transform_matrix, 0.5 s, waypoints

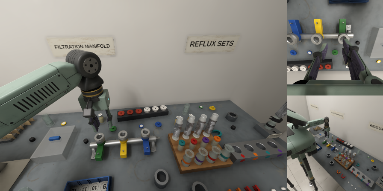R 559 129 1013, 0 -1 -100, -2 100 -1, 41. Base. Camera 244 -7 1354, 83 -7 -55, -8 -100 0
matrix: -1.000 -0.020 -0.003 0.559 -0.020 1.000 -0.011 0.129 0.003 -0.011 -1.000 1.013; gripper: 0.041
base: 0.000 0.000 0.000

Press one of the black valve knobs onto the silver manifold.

matrix: -1.000 -0.031 0.000 0.592 -0.031 1.000 -0.003 0.238 0.000 -0.003 -1.000 0.972
